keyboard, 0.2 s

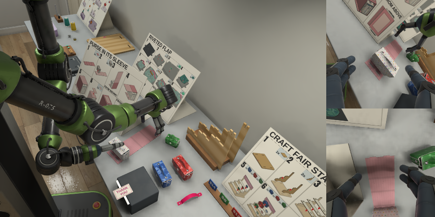R 17 818 742, 1 100 -2, 71 -2 -71, 85, tips 0 -52 146, 12 50 147, -12 50 147. L -154 784 585, 41 61 68, 87 -48 -10, 112, tips 0 65 145, 12 -64 146, -12 -64 146. Base. Camera 1725, 6 69 73, 100 -9 0

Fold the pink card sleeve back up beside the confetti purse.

R> f1 L> a3 f9 s8 i14 e8 j2
